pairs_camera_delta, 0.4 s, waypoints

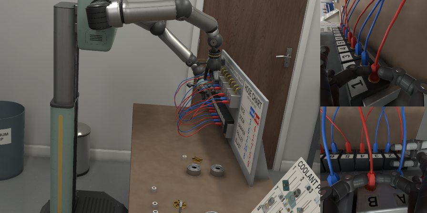R 277 -122 2159, 2 89 46, -16 -45 88, 7, tips 0 -16 128, 23 78 145, 0 9 129, -23 77 145. L 260 -32 2300, 12 76 -64, -10 65 75, 7, tips 0 16 128, 23 -80 145, 0 -10 130, -23 -78 145. Base. Camera 818, 9 -94 -34

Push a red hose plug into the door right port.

R: position x=+11 y=+3 z=+5 rotation rx=-0.1 ry=+0.5 rz=-0.3 grip=-7 thumb thumb_x=+0 thumb_y=+16 thumb_z=-9 index index_x=+0 index_y=+1 index_z=+0 middle middle_x=+0 middle_y=-22 middle_z=-18 ring ring_x=+0 ring_y=+0 ring_z=+0 | L: position x=+7 y=-2 z=+3 rotation rx=+0.1 ry=-0.1 rz=-0.5 grip=-7 thumb thumb_x=+0 thumb_y=-15 thumb_z=-10 index index_x=+0 index_y=+0 index_z=+0 middle middle_x=+0 middle_y=+23 middle_z=-18 ring ring_x=+0 ring_y=+0 ring_z=+0 | base forward=+0 left=+0 turn_left=+0.0
